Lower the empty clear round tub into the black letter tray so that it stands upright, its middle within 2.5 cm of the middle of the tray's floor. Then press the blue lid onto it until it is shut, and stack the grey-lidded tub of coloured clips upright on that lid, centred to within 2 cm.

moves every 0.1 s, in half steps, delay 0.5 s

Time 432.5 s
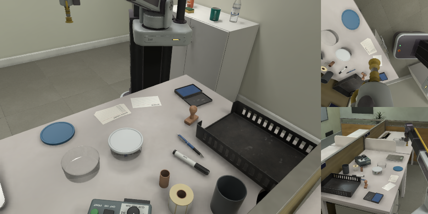C537 R432562441499600498465501594040e442522463

hold
R501504492
R505514478497500501500
R512526459491500505500
R517536442484500506500
R520546426477500507500
R522556411472500509500
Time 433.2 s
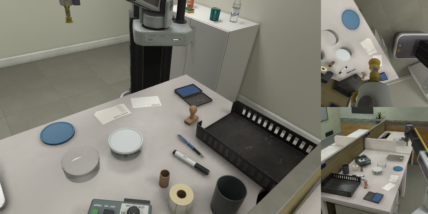C537 R432562441499600498465501594040e442522463

R525562406466500511500
R526562404462500511500
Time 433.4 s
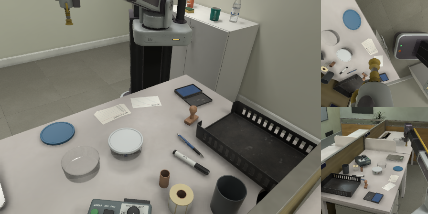C537 R432564438499600497465502594040e442523461

R525562406461500509500
R526564409464500508500
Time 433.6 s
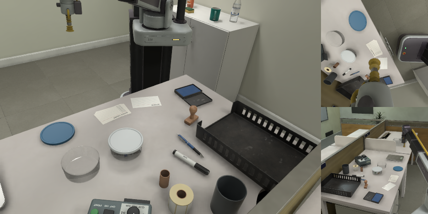C537 R434568431496600491464507593040e445527459

R527568407473498506500
R524568408489498500500
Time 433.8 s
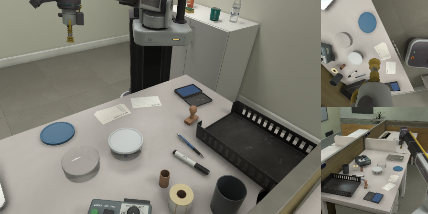C537 R436574422492598481464515592040e448532455

R524568408507500494500
R523572410522500490500
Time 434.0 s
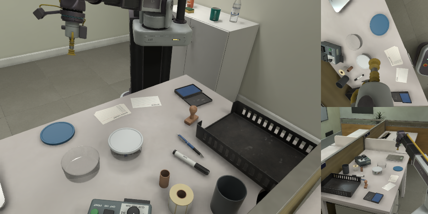C537 R439580412489594468463526589040e452539451

R523574414533500491500
R522574418537500490500
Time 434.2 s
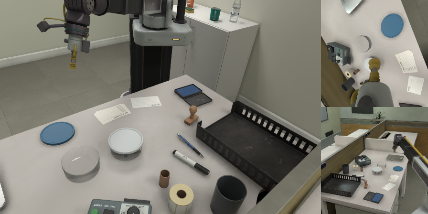C537 R442587403486589457462536585040e455547448

R521574424537500490500
R520578426536500488500
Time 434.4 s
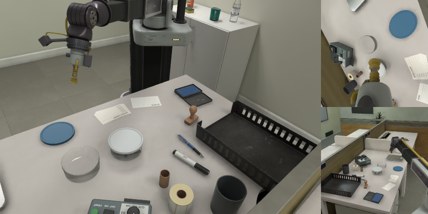C537 R443592395487588454462538584040e457554441

R516578435533500491500
R511568450525500494500
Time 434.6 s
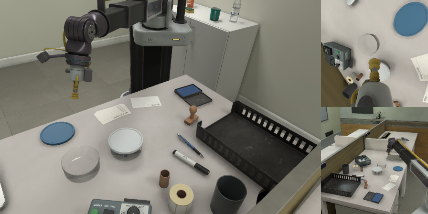C537 R446600386489591461463533587040e458558429

R510554469517500497500
R506540481510500498500
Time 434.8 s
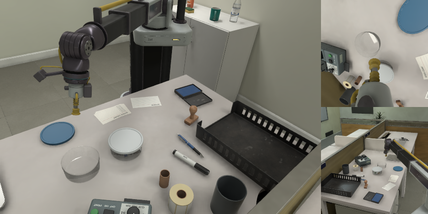C537 R448609375493597476464520591040e458563415

R504524491
R502510496
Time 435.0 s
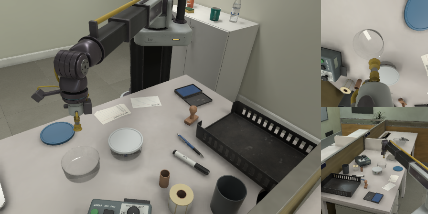C537 R450618368498599488465510593040e457569401

R500500500500500500500
hold
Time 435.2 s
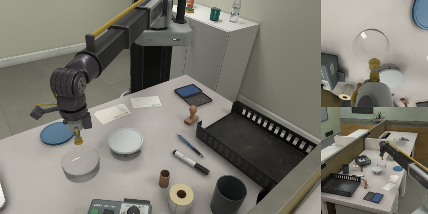C537 R451623364499600495465504594040e457575391

hold
R498520499500500500460
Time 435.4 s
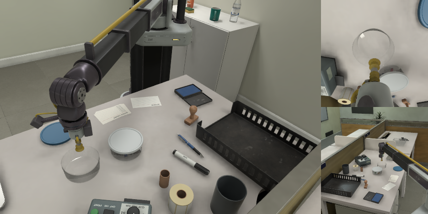C537 R452628361500600499465500594040e457579387

R497542497
R495562496
R496568498
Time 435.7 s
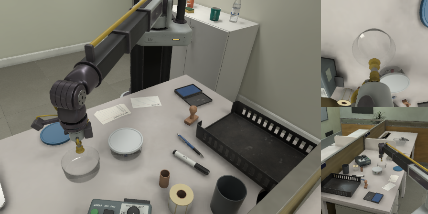C537 R452629361500600500465500594040e458580386

R496562498
R498552499
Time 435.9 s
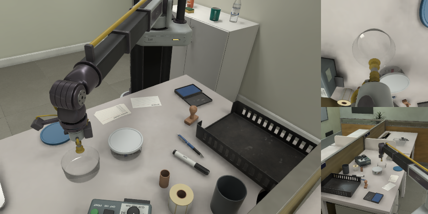C537 R452629361500600500465500594040e457580386

R500538500
R500526500
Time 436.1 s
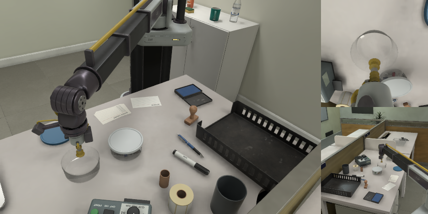C537 R452634361500600500465500594000e457584386

R500514500
hold
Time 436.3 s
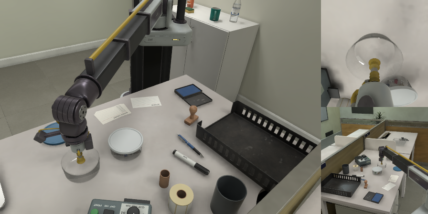C537 R451641361500600500465500594000e457590385

hold
R500486500
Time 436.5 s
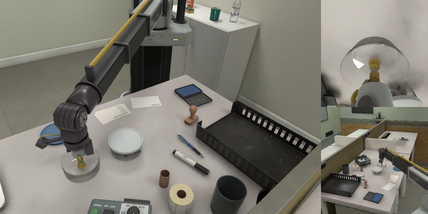C537 R451645361500600500465500594000e457595385

R500466500
R502442501
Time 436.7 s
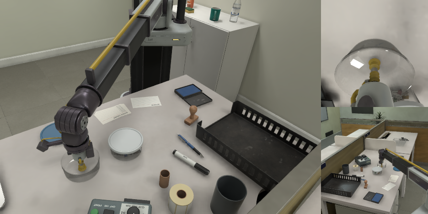C537 R451649361500600500465500594000e457597385

R504424502
R514406504
R530398507
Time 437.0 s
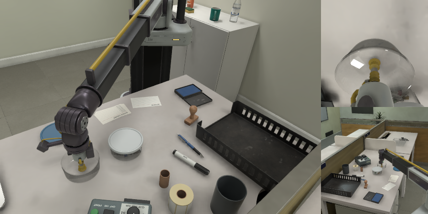C537 R451649361500600500465500594000e457598385

R554406511
R574422516
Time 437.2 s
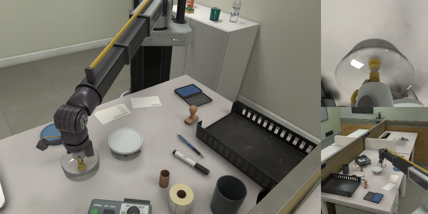C537 R451647361500600500465500594000e457595385

R591446521
R606462524
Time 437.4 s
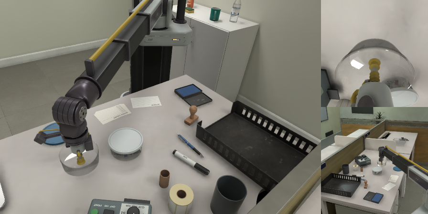C537 R451638361500600500465500594000e457589385

R610482523
R612492524
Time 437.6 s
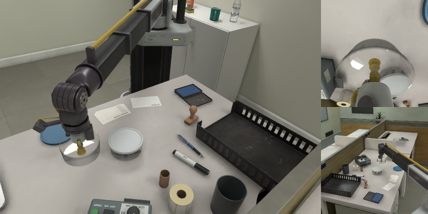C537 R453630361500600500465500594000e459579386

R612498524
R612500524
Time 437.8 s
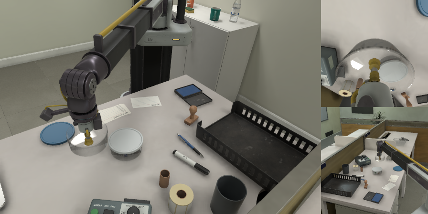C537 R461620363500600500465500594000e466572388

R614500525
R612500524
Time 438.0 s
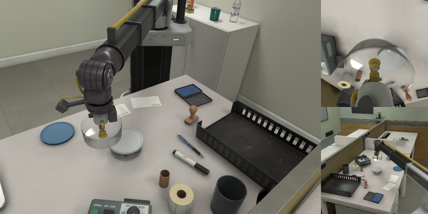C537 R472615365500600500465500594000e475568390

R614500525
R614500525
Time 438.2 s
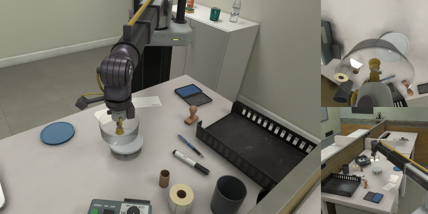C537 R483614368500600500465500594000e486567393

R612500524
R612500524
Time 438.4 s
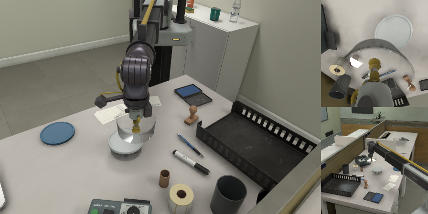C537 R495614370500600500465500594000e496567395

R612500524
R612500524
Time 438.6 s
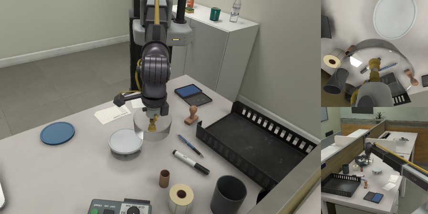C537 R507614372500600500465500594000e506567398

R612500524
R614500525
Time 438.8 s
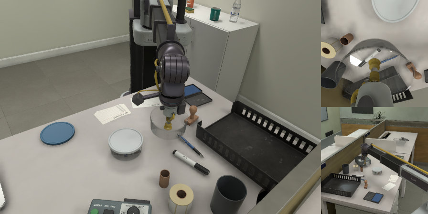C537 R518615375500600500465500594000e517567400

R614500525
R614502525
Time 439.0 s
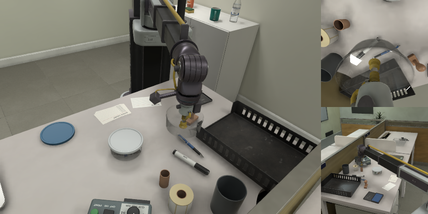C537 R530615377500600500465500594000e527567402

R612508524
R610518523
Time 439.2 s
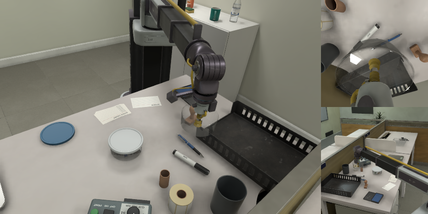C537 R541615380500600500465500594000e537568404

R604534523
R598550522
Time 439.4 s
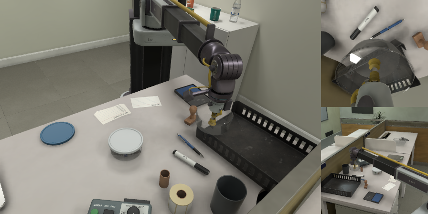C537 R553615382500600500465500594000e548568407

R580568518
R562582513
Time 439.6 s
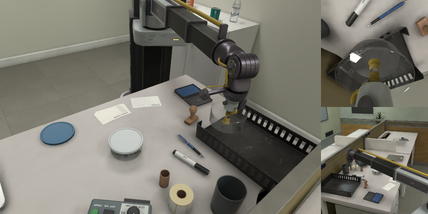C537 R565615385500600500465500594000e558568409

R534586507
R516580503
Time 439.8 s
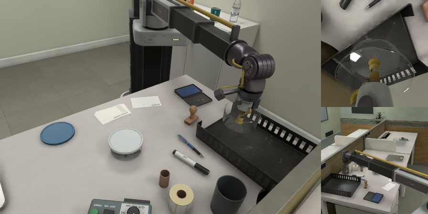C537 R576616387500600500465500594000e568569411

R504570502
R500556500
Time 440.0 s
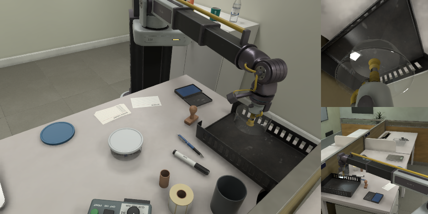C537 R586621389500600500465500594000e577573412

R500542500
R500526500
